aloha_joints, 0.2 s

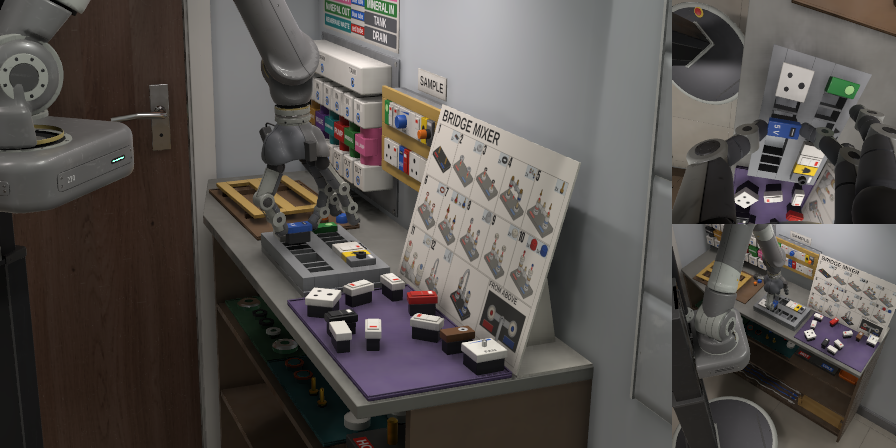R joints -49 30 -1 123 -6 29 -14, 363 337 85, 2 3 -100, 60 80 4, 40, tips 0 -33 176, 30 94 176, 0 30 178, -30 95 177. Torso joints 853. Base. Camera 1068 -1284 633, -35 89 -30, 93 36 0
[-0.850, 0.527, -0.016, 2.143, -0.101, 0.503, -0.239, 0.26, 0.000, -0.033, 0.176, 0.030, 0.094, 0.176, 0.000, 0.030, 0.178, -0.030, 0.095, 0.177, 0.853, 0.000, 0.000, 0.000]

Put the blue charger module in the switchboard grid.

[-0.843, 0.545, -0.016, 2.139, -0.073, 0.492, -0.211, 0.16, 0.000, -0.021, 0.172, 0.030, 0.095, 0.176, 0.000, 0.014, 0.173, -0.030, 0.096, 0.176, 0.853, 0.000, 0.000, 0.000]
